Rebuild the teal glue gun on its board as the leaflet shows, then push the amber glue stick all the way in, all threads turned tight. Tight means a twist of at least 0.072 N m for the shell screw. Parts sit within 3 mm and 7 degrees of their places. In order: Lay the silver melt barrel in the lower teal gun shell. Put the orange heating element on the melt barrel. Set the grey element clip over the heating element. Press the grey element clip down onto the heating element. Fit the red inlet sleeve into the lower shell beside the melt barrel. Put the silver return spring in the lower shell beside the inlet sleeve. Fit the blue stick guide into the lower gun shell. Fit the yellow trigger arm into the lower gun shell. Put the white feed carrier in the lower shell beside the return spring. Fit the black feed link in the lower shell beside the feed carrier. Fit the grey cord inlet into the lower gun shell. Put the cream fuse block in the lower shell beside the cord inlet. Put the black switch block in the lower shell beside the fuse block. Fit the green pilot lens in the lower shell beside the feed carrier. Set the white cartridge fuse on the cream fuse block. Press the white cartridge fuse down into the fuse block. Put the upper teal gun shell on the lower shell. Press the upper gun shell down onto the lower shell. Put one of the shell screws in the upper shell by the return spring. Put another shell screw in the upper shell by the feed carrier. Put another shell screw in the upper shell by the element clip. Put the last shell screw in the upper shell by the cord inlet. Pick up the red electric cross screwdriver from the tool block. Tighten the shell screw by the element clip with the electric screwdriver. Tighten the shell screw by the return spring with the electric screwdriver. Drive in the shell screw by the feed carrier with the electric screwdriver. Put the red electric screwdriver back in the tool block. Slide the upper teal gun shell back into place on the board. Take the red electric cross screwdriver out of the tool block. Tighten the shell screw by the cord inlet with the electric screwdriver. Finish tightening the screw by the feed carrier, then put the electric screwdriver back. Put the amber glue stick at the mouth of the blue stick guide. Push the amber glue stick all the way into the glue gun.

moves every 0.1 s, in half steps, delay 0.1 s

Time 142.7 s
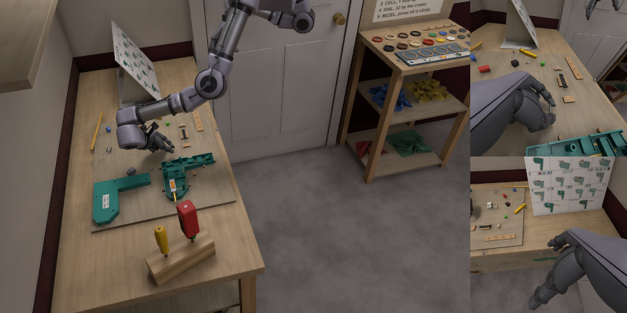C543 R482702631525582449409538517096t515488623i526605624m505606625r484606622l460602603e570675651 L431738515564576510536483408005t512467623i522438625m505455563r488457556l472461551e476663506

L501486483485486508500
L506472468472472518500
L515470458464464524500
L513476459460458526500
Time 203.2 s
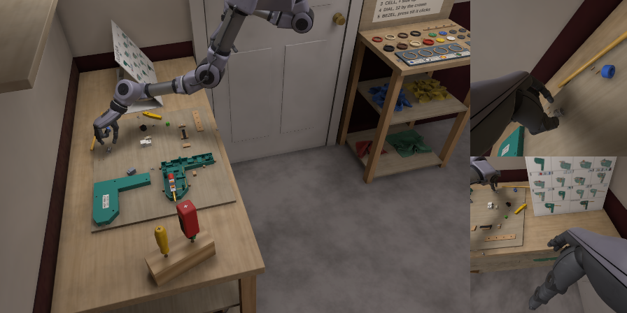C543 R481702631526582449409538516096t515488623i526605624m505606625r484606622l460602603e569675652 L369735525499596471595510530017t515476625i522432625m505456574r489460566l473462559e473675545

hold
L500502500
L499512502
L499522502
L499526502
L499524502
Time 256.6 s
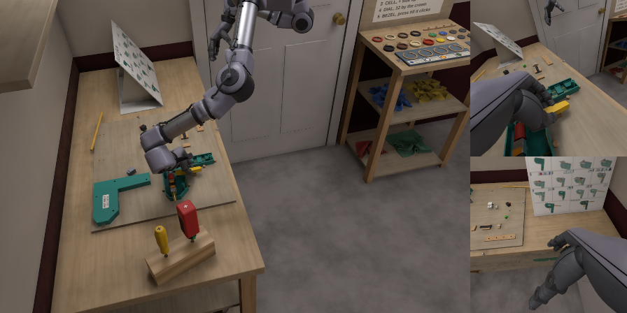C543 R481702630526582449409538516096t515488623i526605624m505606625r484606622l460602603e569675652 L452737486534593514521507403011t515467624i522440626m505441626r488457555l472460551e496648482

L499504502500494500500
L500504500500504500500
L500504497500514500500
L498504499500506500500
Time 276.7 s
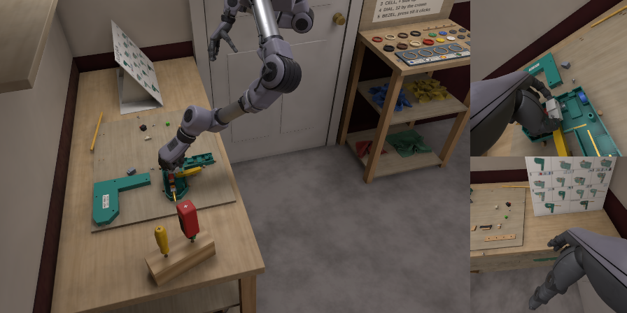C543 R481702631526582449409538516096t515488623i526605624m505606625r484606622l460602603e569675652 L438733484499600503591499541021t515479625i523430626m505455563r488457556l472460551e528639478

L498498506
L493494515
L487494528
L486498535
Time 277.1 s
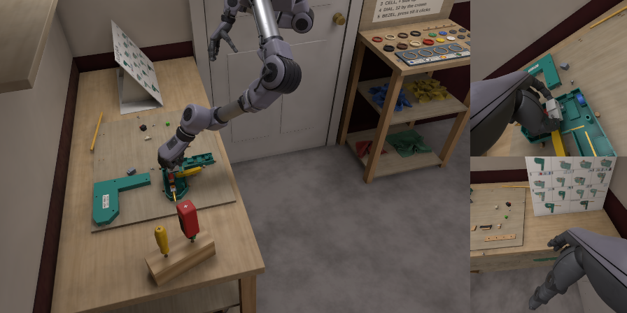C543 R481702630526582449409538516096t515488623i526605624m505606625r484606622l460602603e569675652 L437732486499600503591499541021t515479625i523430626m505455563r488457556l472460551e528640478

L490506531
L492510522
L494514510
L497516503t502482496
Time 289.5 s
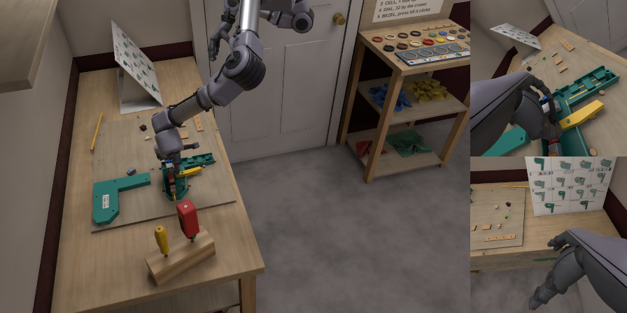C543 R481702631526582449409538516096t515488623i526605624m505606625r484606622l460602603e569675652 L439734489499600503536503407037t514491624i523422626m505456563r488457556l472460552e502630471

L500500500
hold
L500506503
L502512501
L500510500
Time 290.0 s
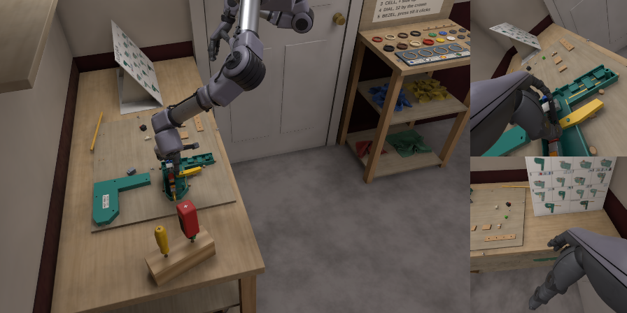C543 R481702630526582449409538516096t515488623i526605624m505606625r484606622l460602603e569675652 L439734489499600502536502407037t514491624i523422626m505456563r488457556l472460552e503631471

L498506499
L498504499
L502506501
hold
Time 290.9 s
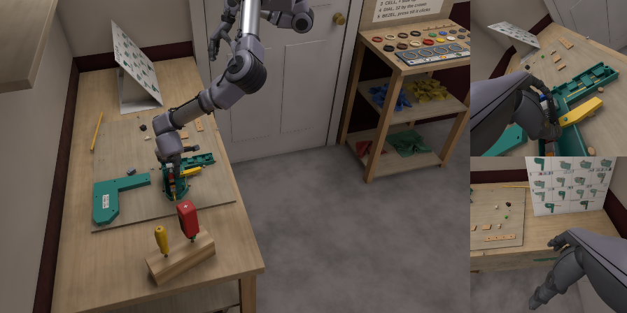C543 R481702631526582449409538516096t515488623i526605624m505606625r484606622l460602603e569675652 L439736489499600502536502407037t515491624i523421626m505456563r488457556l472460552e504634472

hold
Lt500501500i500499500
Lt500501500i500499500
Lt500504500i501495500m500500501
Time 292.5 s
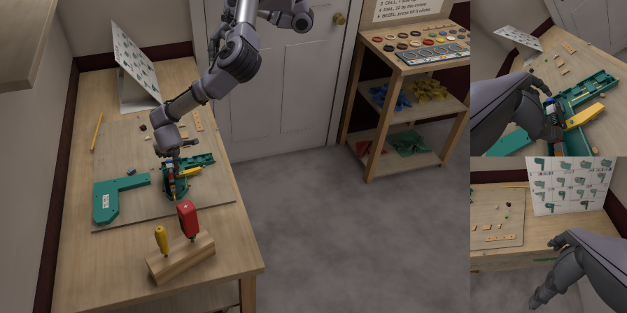C543 R481702630526582449409538516096t515488623i526605624m505606625r484606622l460602603e569675652 L439729489498600503536503407044t515494624i524414626m505456574r489460566l473463559e499622468

hold
hold
B498503495
B493511482
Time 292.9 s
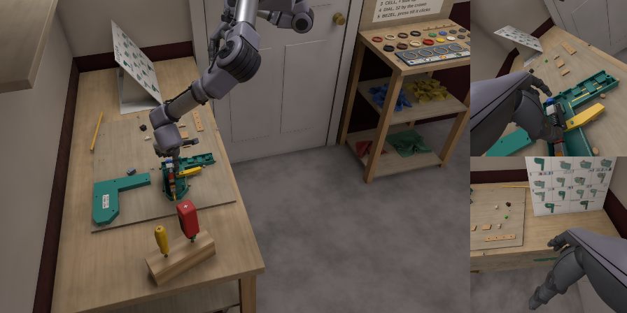C543 R481702631526582449409538516096t515488623i526605624m505606625r484606622l460602603e569675652 L439729489498600503536503407044t515494624i524414626m505456574r489460566l473463559e499622468

B485522465
L501498496 B479532449
B476539439
B476540438
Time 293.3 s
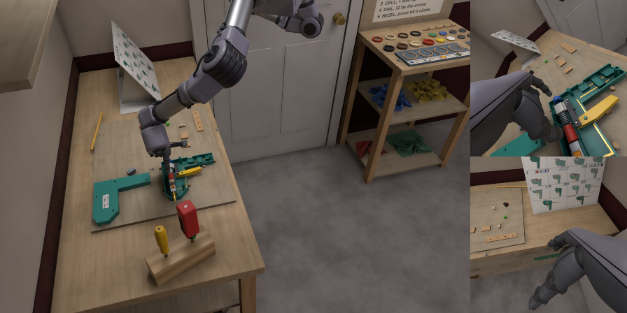C543 R489702624520582446412539527096t515488623i526605624m505606625r484606622l460602603e577675639 L430729489499600503524503403044t515494624i524414626m505456574r489460566l473463559e490622462

B477536444
B482528456
B488518471
L498500504500500500500
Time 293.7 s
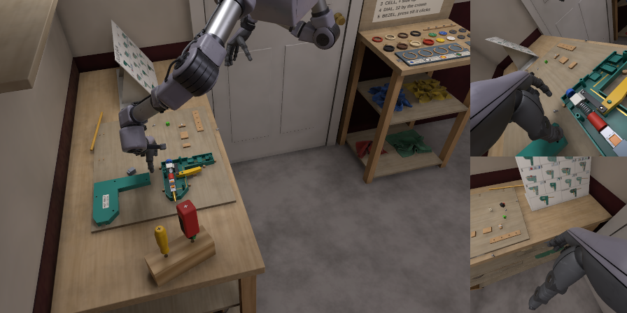C543 R498702614511582444417538540096t515488623i526605624m505606625r484606622l460602603e588675613 L419729489500600503509503400044t515494624i524414626m505456574r489460566l473463559e472622454

hold
hold
hold
hold
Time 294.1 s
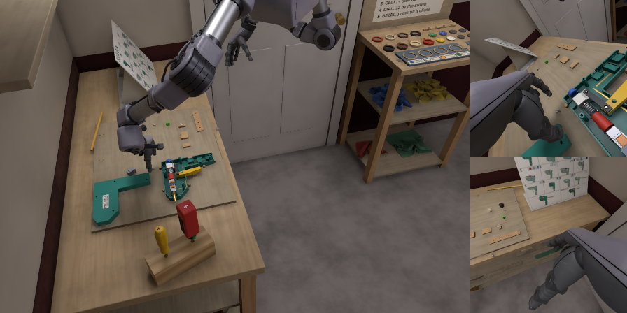C543 R498702614510582444417538541096t515488623i526605624m505606625r484606622l460602603e589675610 L418729490500600503508503400044t515494624i524414626m505456574r489460566l473463559e470622453

hold
L481490502500516500500t500499500i500502500
L461484504500530500500t500495500i499505500
L449490505497536501500t500492500i499508500
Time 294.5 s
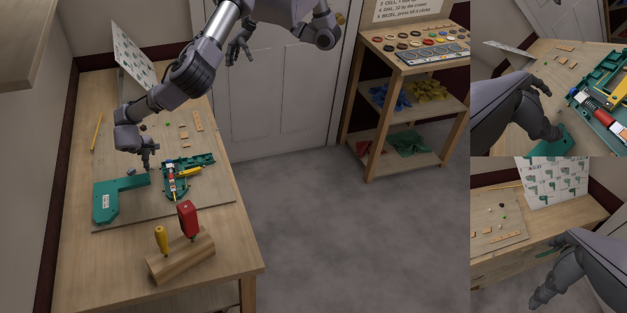C543 R498702614511582444417538541096t515488623i526605624m505606625r484606622l460602603e589675610 L415728490500600503500503400043t515494624i524415626m505456574r489460566l473463559e470624454

L450502504497540501500t500490500i499509500
L446512504498544499500t500492500i499505500
L443518505497544501500t501499500i500504500
L447528506497540501500t500499500
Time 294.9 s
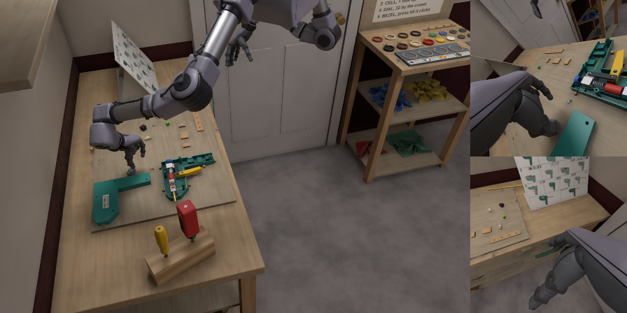C543 R498702614511582444417538541096t515488623i526605624m505606625r484606622l460602603e589675610 L404728490500600502470502404028t515483624i523424626m505456574r489460566l473463559e466642465

L458534505496532498500t500501500i500503500
L479522508498520499500t500495500i499506499m500500499r500500499l500500499
L494508504t500498500i500499500m500500501r500501500l500499500
Lm500500501
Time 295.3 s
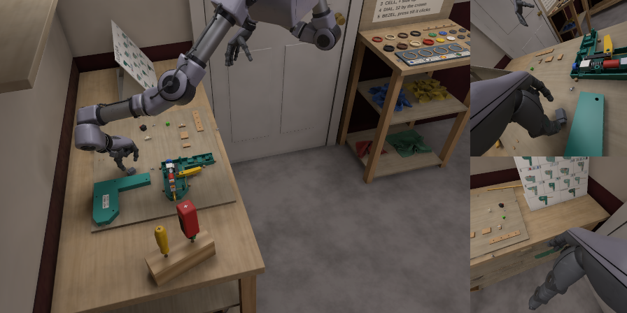C543 R498702614510582444417538541096t515488623i526605624m505606625r484606622l460602603e589675610 L397733492501600502452502412024t515482624i523429625m505456574r489460565l473463559e453653486

Lr500500501l500500501
L497502501i500499500
L496514498498494499500
L495526498498488499500
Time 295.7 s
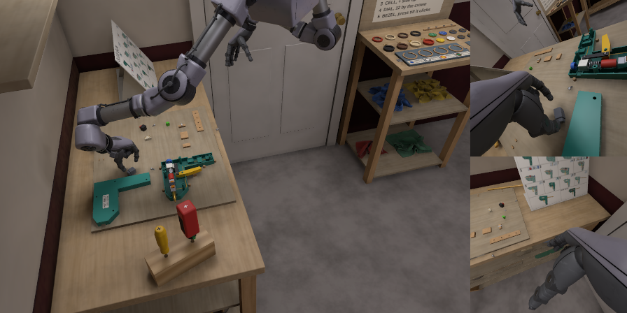C543 R498702614511582444417538541096t515488623i526605624m505606625r484606622l460602603e589675610 L397734492501600501453501412026t515482624i523425626m505456575r489460566l473462560e453653486

L496530498500490500500
L499526497
L498518499
L499512502
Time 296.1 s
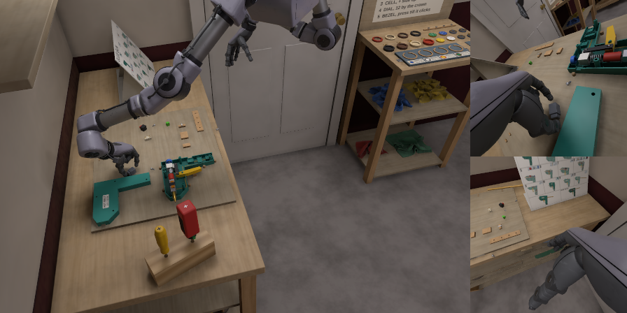C543 R498702614511582444417538541096t515488623i526605624m505606625r484606622l460602603e589675610 L397740491501600501458502409026t515482624i523425626m505456575r489460566l473462560e448653492

L500506500
hold
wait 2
Lt500498500i500502500
Lt500495500i499506500
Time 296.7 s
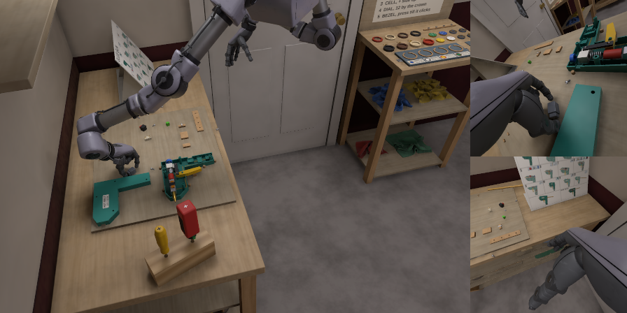C543 R498702614511582444417538541096t515488623i526605624m505606625r484606622l460602603e589675610 L396741491501600501458501409026t515482624i523425626m505456575r489460566l473462560e446652494

Lt500495500
Lt500495500i499506500
Lt500496500i499506500
Lt500496500i500506500
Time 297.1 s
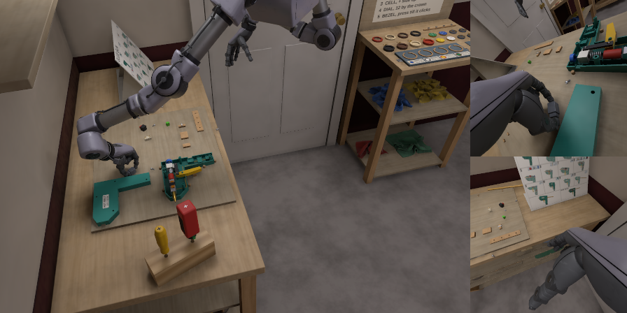C543 R498702614511582444417538541096t515488623i526605624m505606625r484606622l460602603e589675610 L396741491501600501458501409017t515477624i522432626m505456575r489460566l473462560e446652494

Lt500497499i500504499
Lt501490497i499511496m500500497r500500498l500500498
L500502500t502482495i499517494r500500497
Lt502480494i498519493m500500497r500500497l500500497
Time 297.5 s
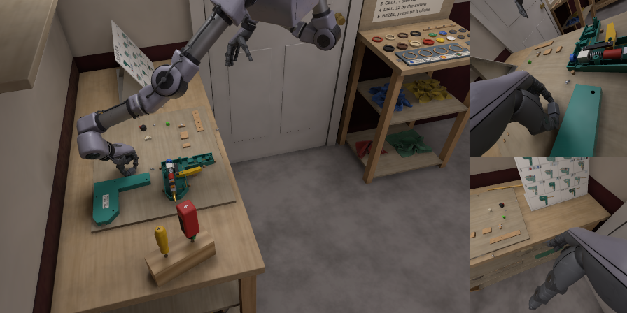C543 R498702614511582444417538541096t515488623i526605624m505606625r484606622l460602603e589675610 L396741491501600501458501409015t515475624i522435626m505456574r489460566l473462559e446652494

Lt503480494m500500497r500500497
Lm500500497r500500497l500500498
Lt504481495m500500497r500500497l500500498
Li498519493m500500497r500500497l500500498
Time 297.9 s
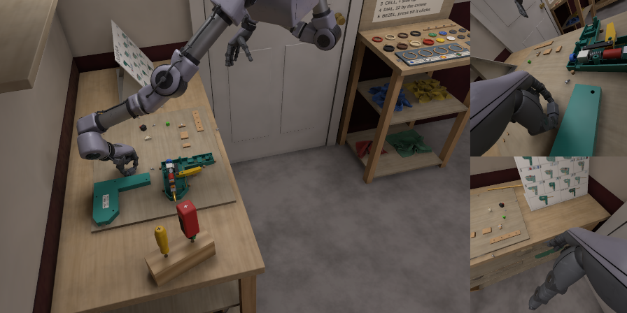C543 R498702614511582444417538541096t515488623i526605624m505606625r484606622l460602603e589675610 L396741491501600501458501409013t513474624i522435625m505456570r489460562l473462556e446652495

hold
L500498500m500500497r500499497l500499498
L500492500
L501484498m500500497l500499498
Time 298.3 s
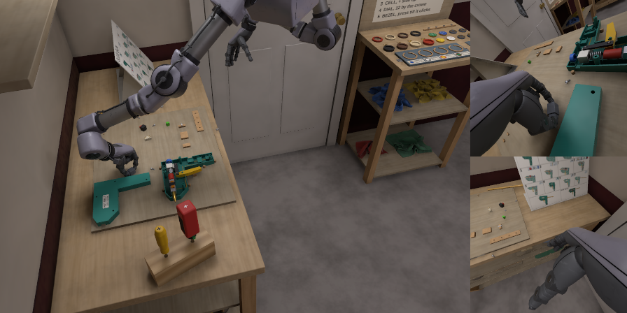C543 R498702614511582444417538541096t515488623i526605624m505606625r484606622l460602603e589675610 L396741491501600501458501409013t513474624i522436625m505456566r488460558l473462554e446652495

L501476498t505480495m500499498r500499499l500499498
L500472500
L500482500
L500494500
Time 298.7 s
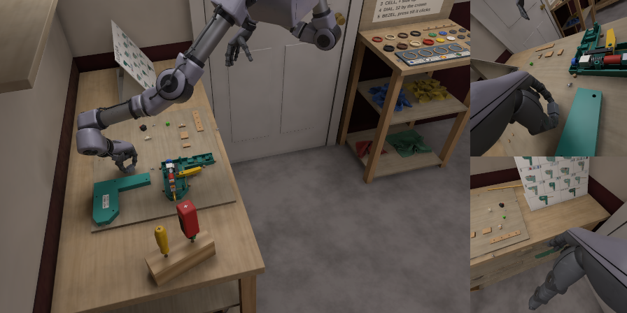C543 R498702614511582444417538541096t515488623i526605624m505606625r484606622l460602603e589675610 L396736491501600501458501409013t514474624i522435625m505455563r488458556l472461552e452653488

hold
hold
L513482506487492490500
L525466512472486480500
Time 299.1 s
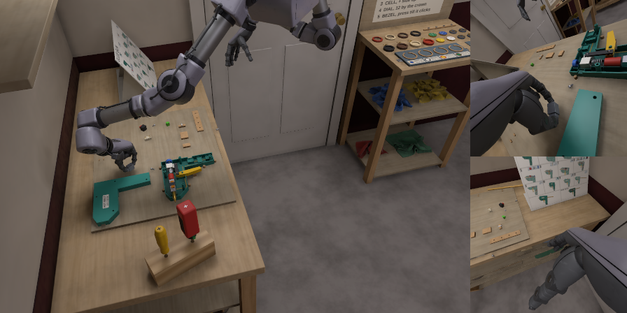C543 R498702614511582444417538541096t515488623i526605624m505606625r484606622l460602603e589675610 L397735491502600500458501409014t515474624i522435625m505455563r488458556l472461551e452653487

L537468515462480476500
L543480517458474477500
L549486518453470479500
L551490519451466482500
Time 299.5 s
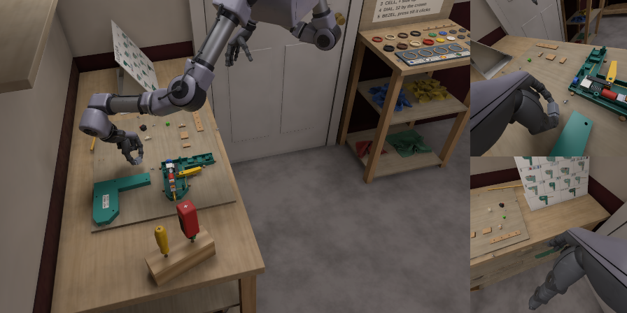C543 R498702614511582444417538541096t515488623i526605624m505606625r484606622l460602603e589675610 L406729494521594473472479406013t515474624i522435625m505455563r488458556l472461551e461654481

L551492519450462488500
L553494518452462494500
L554496516454460499500
L557496515454456505500
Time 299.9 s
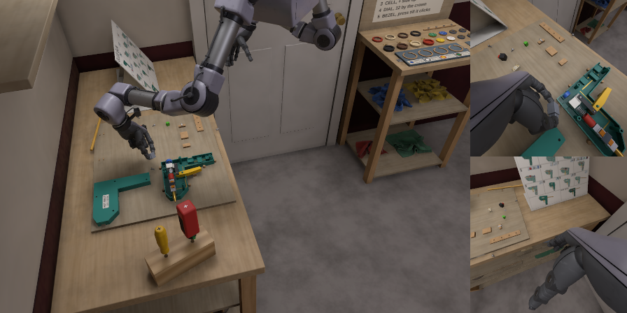C543 R498702614511582444417538541096t515488623i526605624m505606625r484606622l460602603e589675610 L418726496538578450494448415013t515474624i522435625m505455563r488458556l472461551e469659479

L555498514457454511500
L555500514463454514500
L556500512467450520500
L556500512470450524500
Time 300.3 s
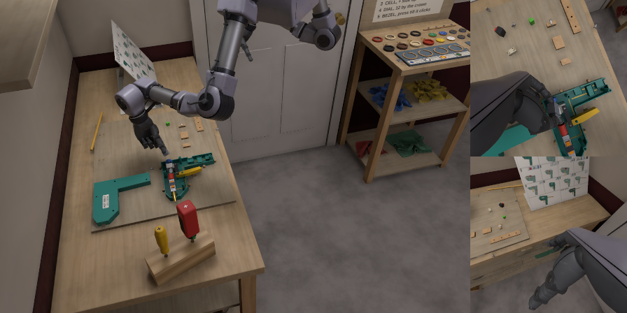C543 R498702614511582444417538541096t515488623i526605624m505606625r484606622l460602603e589675610 L430726499550565443526426438013t515474624i522435625m505455563r488458556l472461551e481663478

L553500509473450525500
L552502511477450527500
L551502508481450531500
L552502511485450533500
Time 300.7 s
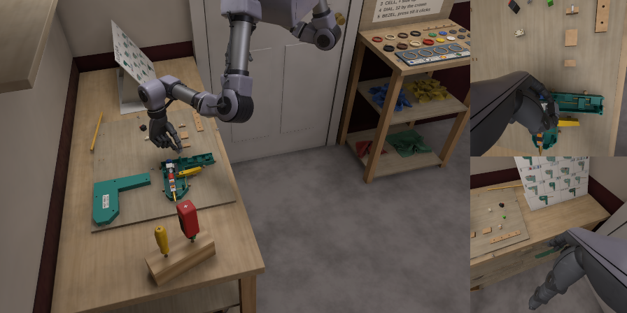C543 R498702614511582444417538541096t515488623i526605624m505606625r484606622l460602603e589675610 L442726502557566451559426469013t515474624i522435625m505455563r488458556l472461551e495664476

L553504509487448534500
L551504508489448534500
L549506507492450536500
L549508507495450535500
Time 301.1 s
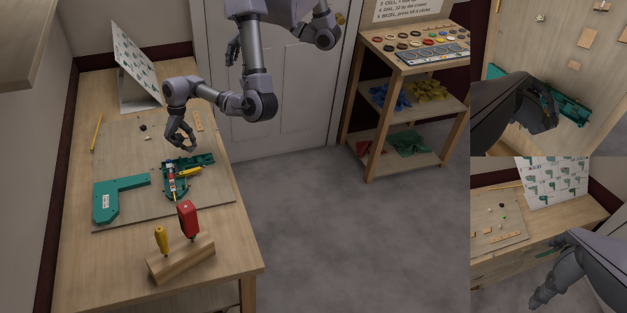C543 R498702614511582444417539541096t515488623i526605624m505606625r484606622l460602603e589675610 L453727504554577466582443502013t515474624i522435625m505455563r488458556l472461551e513665477

L549510507497450536500
L548514506498452539500
L546524505499456537500
L541532506499462530500
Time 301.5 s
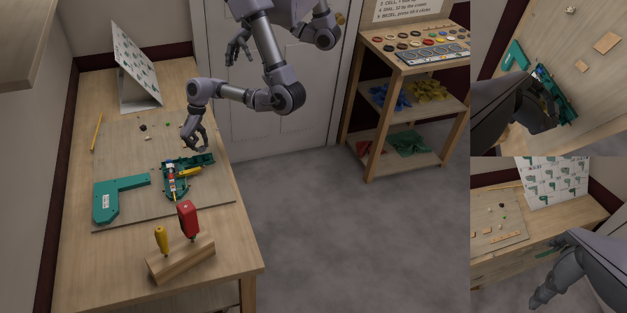C543 R498702614511582444417538541096t515488623i526605624m505606625r484606622l460602603e589675610 L463730506540590483588467535013t515474624i522435625m505455563r488458556l472461551e534664486

L524524504501478518500
L508510501
L499500497499500502500
hold
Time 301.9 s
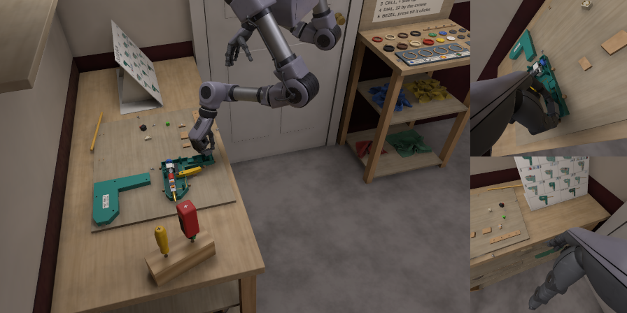C543 R498702614511582444417538541096t515488623i526605624m505606625r484606622l460602603e589675610 L467734507532594488585477547013t515474624i522435625m505455563r488458556l472461551e545662494

L500500500
L497502501
L497508501
L500514500
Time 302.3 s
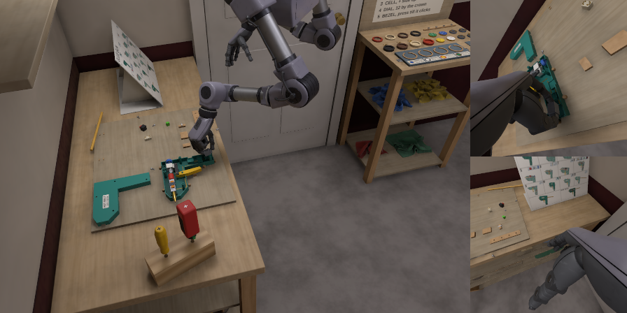C543 R498702614511582444417538541096t515488623i526605624m505606625r484606622l460602603e589675610 L466734507532594487585477547013t515474624i522435625m505455563r488458556l472461551e545662494

L500512500
L500508500
L497504503
L496502505
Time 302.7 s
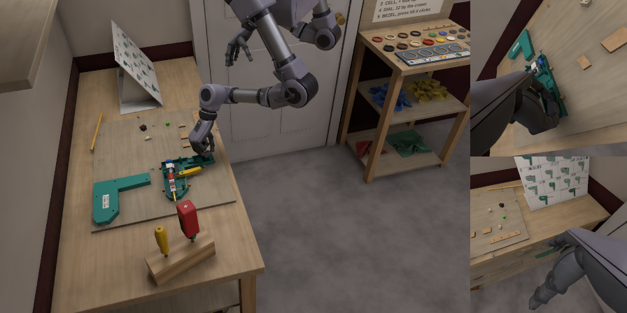C543 R498702614511582444417538541096t515488623i526605624m505606625r484606622l460602603e589675610 L466736507532594487585477547013t515474624i522435625m505455563r488458556l472461551e545663495

L496500505505498502500
L498500499510498507500
L501502494515498516500
L505504494519498526500
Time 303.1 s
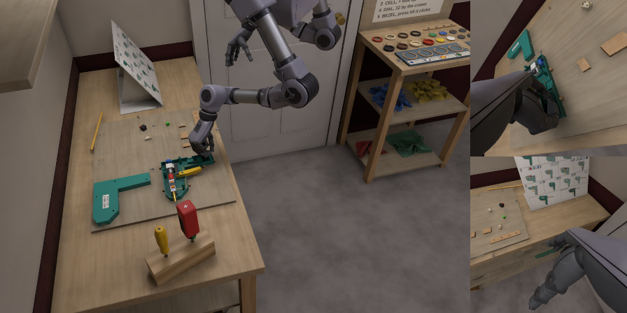C543 R498702614511582444417538541096t515488623i526605624m505606625r484606622l460602603e589675610 L466737508529595492586478547014t514475624i522436625m505455563r488458556l472461551e545662493

L508504493517498536500
L511504494509500539500
L512504499502500534500
L508504501499500526500
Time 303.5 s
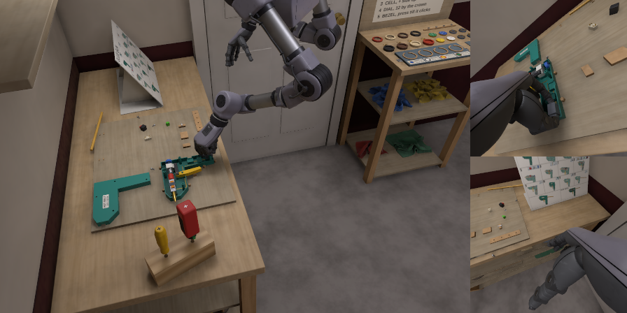C543 R498702614511582444417539541096t515488623i526605624m505606625r484606622l460602603e589675610 L467738507505600501589495546014t515475624i522437625m505455563r488458556l472461551e553653489

L504504502
L502502501500500504500
hold
hold
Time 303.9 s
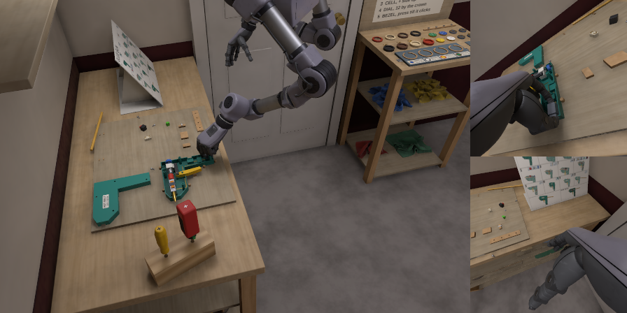C543 R498702614511582444417538541096t515488623i526605624m505606625r484606622l460602603e589675610 L468738507496600500589504546014t515475624i522436625m505455563r488458556l472461551e556651490

Lt503484496i499513496r500499500l500499499
Lt501494499i500505499l500499500
Lt500501500i500499500r500501500l500501500
Lr500501500l500501501
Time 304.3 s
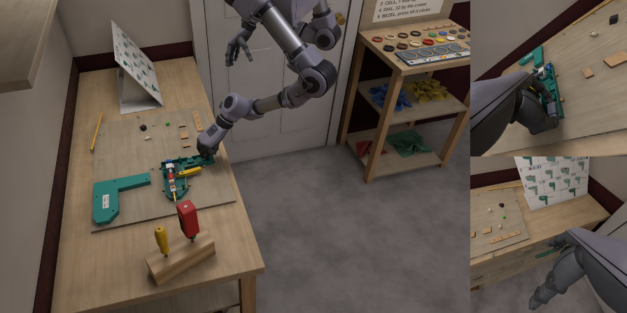C543 R498702614511582444417538541096t515488623i526605624m505606625r484606622l460602603e589675610 L468738507496600500589503546016t515476625i522435626m505455563r488458556l472460551e557651490

Lt500501500
Li500500499
Lt500503500i500497500
Lt501505500i501493500m500501503r500501503l500501502
Lt500503500m500500506r500501505l500501504
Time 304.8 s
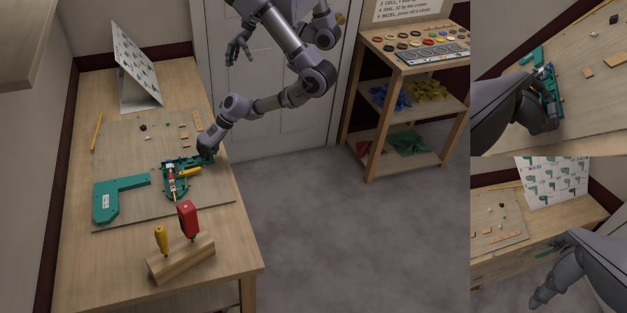C543 R498702614511582444417538541096t515488623i526605624m505606625r484606622l460602603e589675610 L468738507496600500589503546018t515478625i522434625m505455563r488458556l472461552e557651490

Lt500500499i500497500m500500506r500501505l500501505
Lt500498500m500500506r500501506l500501505
Lm500501505
Lr500500503l500500502
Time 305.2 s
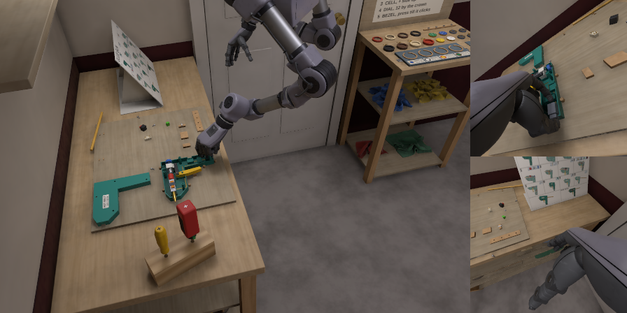C543 R498702614511582444417538541096t515488623i526605624m505606625r484606622l460602603e589675610 L468738507496600500589503546023t515480624i523428625m505456570r489460562l473462557e557651490

L500490500m500500502
L500480500r500500501
L498468499
L498462499
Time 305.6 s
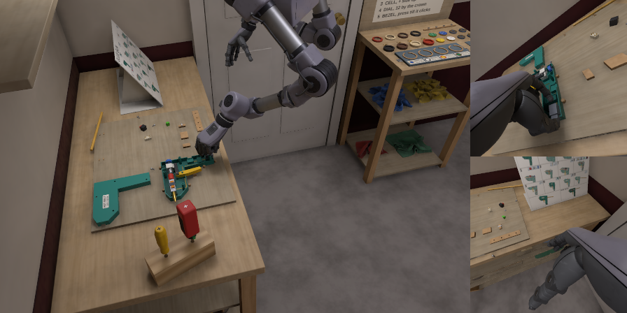C543 R498702614511582444417538541096t515488623i526605624m505606625r484606622l460602603e589675610 L468736507496600500588503547022t515479625i523428625m505456574r489460565l473462559e557650490

L501474498
hold
L499498502
hold
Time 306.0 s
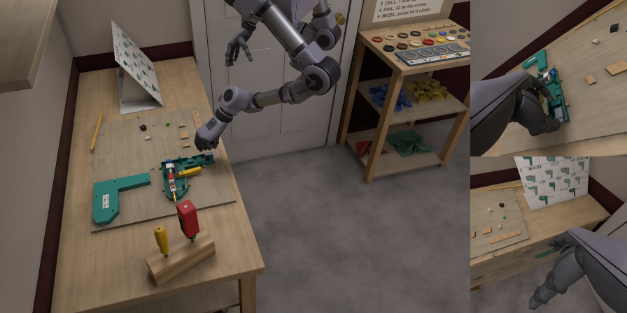C543 R498702614511582444417538541096t515488623i526605624m505606625r484606622l460602603e589675610 L468731507496600500589503546022t515479625i523428625m505456574r489460566l473462559e558647488

L500500500
L495498502500504500500t500498500i500501500
L469488515500518500500t500495500i500504500
L438476531500534500500t500495500
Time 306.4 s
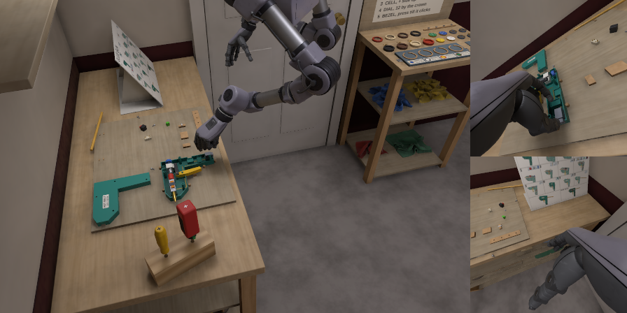C543 R498702614511582444417538541096t515488623i526605624m505606625r484606622l460602603e589675610 L467731507496600500589503545021t515479625i523428625m505456574r489460566l473462559e558647488

L407478546498550499500t500499500i500501500
L390490553498560499500t500494499i499505499m500500499r500500499
L379496559500566500500t500499500i500501500m500500501r500500501
L379500559500566500500t500497500i500502500m500500501r500500501
